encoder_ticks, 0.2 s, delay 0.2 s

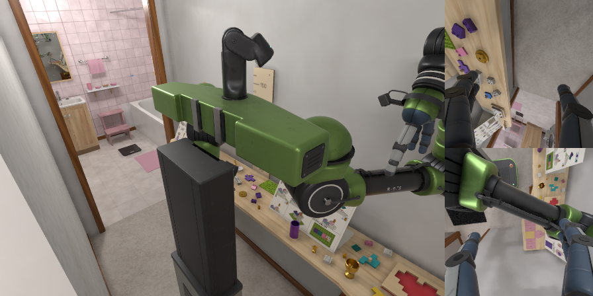R joints 29 79 128 20 115 -14, 233 -343 1593, 0 0 -100, 100 0 0, 126, tips 0 -75 146, 12 74 147, -12 74 147. L joints 33 -23 126 -28 -108 -34, 281 427 984, 33 34 -88, -94 6 -33, 126, tips 0 75 145, 12 -74 147, -12 -74 147. Torso joints 784. Base. Camera -370 -481 1893, 52 71 -47, 79 -61 -5
2376,2952,3501,2276,3357,1888,126,0,-75,146,12,74,147,-12,74,147,2426,1783,3479,1730,815,1666,126,0,75,145,12,-74,147,-12,-74,147,784,0,0,2048

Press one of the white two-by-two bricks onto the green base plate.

2352,2952,3499,2263,3353,1903,126,0,-75,146,12,74,147,-12,74,147,2433,1793,3468,1731,816,1659,126,0,75,145,12,-74,147,-12,-74,147,784,36,32,2047
